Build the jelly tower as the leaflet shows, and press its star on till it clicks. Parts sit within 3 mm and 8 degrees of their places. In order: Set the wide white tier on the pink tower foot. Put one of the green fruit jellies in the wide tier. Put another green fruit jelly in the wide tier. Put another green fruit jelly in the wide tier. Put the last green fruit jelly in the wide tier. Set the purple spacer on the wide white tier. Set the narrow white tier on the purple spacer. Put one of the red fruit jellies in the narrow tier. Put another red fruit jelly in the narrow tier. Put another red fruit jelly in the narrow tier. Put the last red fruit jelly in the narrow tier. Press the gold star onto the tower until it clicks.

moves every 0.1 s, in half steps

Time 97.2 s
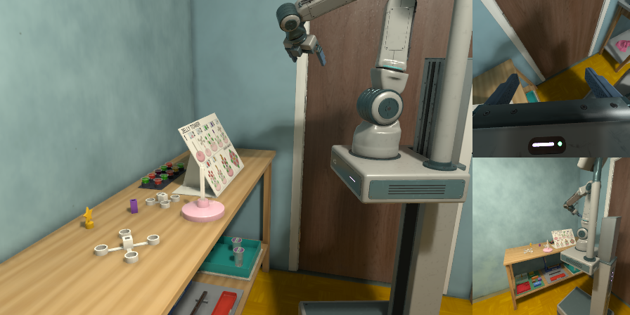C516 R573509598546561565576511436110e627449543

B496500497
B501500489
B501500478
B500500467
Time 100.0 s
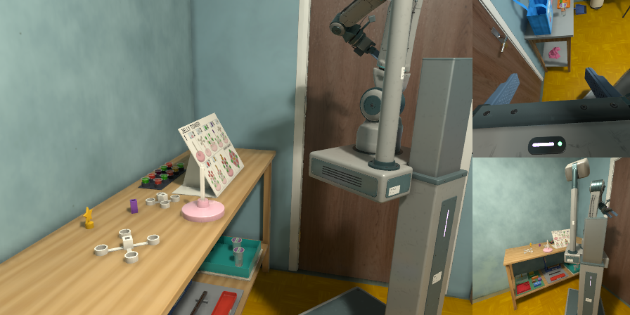C516 R653509622579561495486511402110e634449546

B535500501
B549500501
B559500501
B563500501
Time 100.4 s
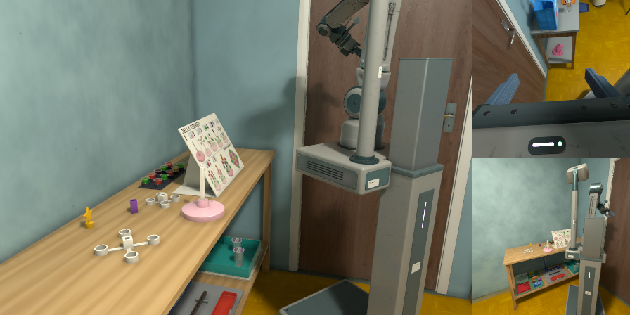C516 R643509637579561495486510402110e625449561

B563500500
B558500500
B549500500
B535500501
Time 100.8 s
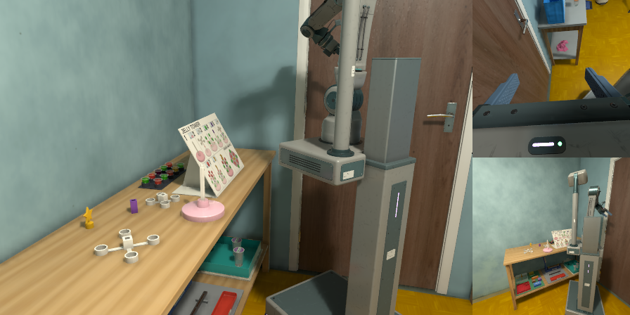C516 R629509659580560495486510402110e612449581

B520500500
B506500503
B501500511
B502500524
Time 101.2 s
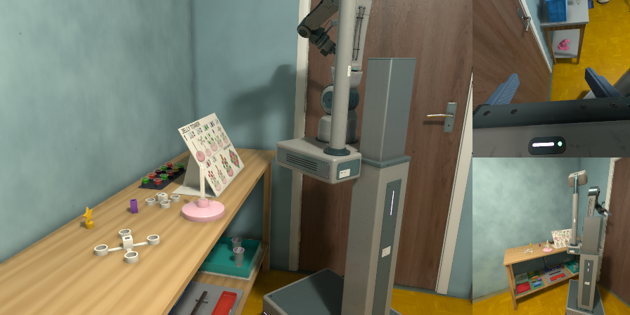C516 R627509661580560496487510401110e609449585

R497500501 B505500539
B507500551
B509500561
B510501569
